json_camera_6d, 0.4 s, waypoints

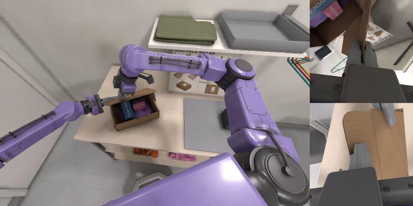R -148 -27 534, -40 54 74, -34 -84 43, 0. L -229 -19 663, 70 -28 66, -19 -96 -20, 8. Base. Head -20 54. Camera 1470, 0 -59 -81
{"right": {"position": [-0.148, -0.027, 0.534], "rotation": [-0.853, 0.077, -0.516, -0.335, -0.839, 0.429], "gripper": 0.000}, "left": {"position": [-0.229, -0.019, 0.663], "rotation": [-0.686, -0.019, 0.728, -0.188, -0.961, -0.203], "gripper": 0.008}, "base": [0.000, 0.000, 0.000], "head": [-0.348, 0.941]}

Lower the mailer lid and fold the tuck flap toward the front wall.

{"right": {"position": [-0.140, 0.023, 0.566], "rotation": [-0.829, 0.136, -0.542, -0.317, -0.913, 0.257], "gripper": 0.000}, "left": {"position": [-0.229, -0.017, 0.664], "rotation": [-0.680, -0.038, 0.732, -0.186, -0.957, -0.223], "gripper": 0.000}, "base": [0.000, 0.000, 0.000], "head": [-0.350, 0.940]}
